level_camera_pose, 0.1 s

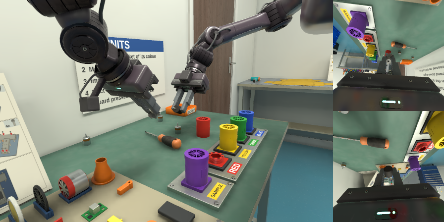R 34 147 595, -42 72 -55, 80 0 -60, 22. L -40 108 449, 41 71 57, -81 0 58, 14. Base. Camera 281, -1 25 97, 100 4 0
R509537399458572445580500440022 L490527362541571557419500558014 B500500500

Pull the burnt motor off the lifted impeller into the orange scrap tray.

R510536411458580458571500429013 L486529353533583545419500558007
